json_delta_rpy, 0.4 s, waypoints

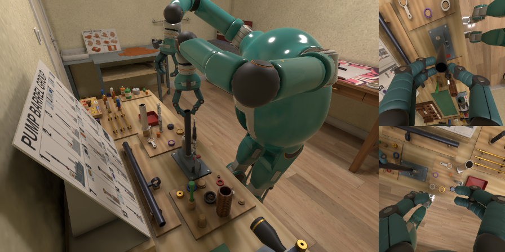R 445 -108 334, 20 16 -97, 58 -82 -1, 44, tips 0 -31 129, 12 30 131, -12 30 131. L 400 93 261, 0 -1 -100, -99 11 0, 20, tips 0 20 145, 12 -19 147, -12 -16 146. Base. Camera 542 733 617, -19 -82 -54, -97 23 -1

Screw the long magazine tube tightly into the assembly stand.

{"right": {"position": {"x": -0.1, "y": -0.2, "z": 0.1}, "thumb": {"thumb_x": 0.0, "thumb_y": -0.8, "thumb_z": 0.3}, "index": {"index_x": 0.0, "index_y": -0.1, "index_z": 0.3}, "middle": {"middle_x": 0.0, "middle_y": -0.1, "middle_z": 0.3}}, "left": {"position": {"x": -0.4, "y": -1.9, "z": 0.2}, "rotation": {"roll": -0.5, "pitch": 0.4, "yaw": 50.4}, "grip": 0.15, "thumb": {"thumb_x": 0.0, "thumb_y": -1.0, "thumb_z": -0.2}, "index": {"index_x": 0.0, "index_y": 0.5, "index_z": -0.1}, "middle": {"middle_x": 0.0, "middle_y": 1.0, "middle_z": -0.2}}, "base": {"forward": -0.2, "left": 0.0, "turn_left": 0.0}}
